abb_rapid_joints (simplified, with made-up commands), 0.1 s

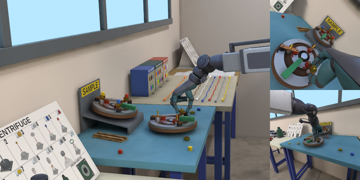R joints 29 82 68 25 -54 -45, 629 -241 924, -1 -1 -100, 99 11 -1, 30, tips 15 25 122, 23 70 123, 6 70 122, -9 32 78, -18 32 70. Torso joints 700. Base. Camera 369 1379 1369, 28 -94 -21, -96 -27 -4
MoveAbsJ [29.3,82.1,68.1,24.7,-53.7,-45.4], v10, fine, tool0;
g_MoveTo 29.9;
Set_thumb [14.8,24.9,121.8];
Set_index [23.5,69.9,122.6];
Set_middle [6.1,69.7,122.5];
Set_ring [-8.6,31.9,78.1];
Set_little [-18.4,32.1,70.5];
Set_torso [700.5];
Set_base [0.0,0.0,0.0];

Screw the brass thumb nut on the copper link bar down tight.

MoveAbsJ [32.4,82.6,112.5,35.9,-69.3,-74.2], v1500, fine, tool0;
g_MoveTo 30.2;
Set_thumb [15.3,24.4,121.9];
Set_index [23.5,70.3,123.1];
Set_middle [6.1,69.2,122.4];
Set_ring [-8.6,31.7,77.7];
Set_little [-18.1,32.4,71.0];
Set_base [-0.2,0.1,0.0];
